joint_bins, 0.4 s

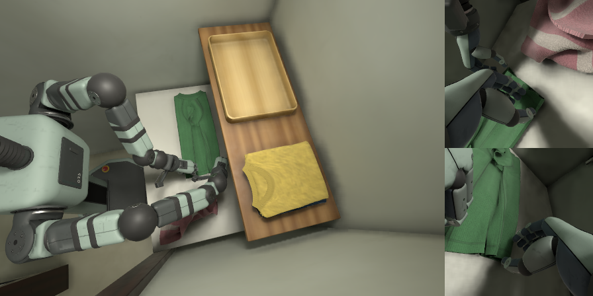R joints 112 1 18 64 -18 -29 -51, 613 -19 40, -1 0 -100, 41 91 0, 31, tips 13 18 104, 18 61 105, 3 61 105, -10 62 102. L joints 129 -13 42 108 39 12 18, 480 -24 39, -1 1 -100, -99 11 1, 26, tips 13 -20 104, 17 -59 105, 4 -59 105, -10 -59 102. Torso joints 621. Base. Camera 512 -224 965, 14 30 -94, 98 -14 10

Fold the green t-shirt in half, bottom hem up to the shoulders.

128 127 128 127 128 128 128 99 128 128 128 128 128 128 128 128 128 128 128 128 128 129 127 128 127 129 127 82 128 128 128 128 128 128 128 128 128 128 128 128 128 128 128 128
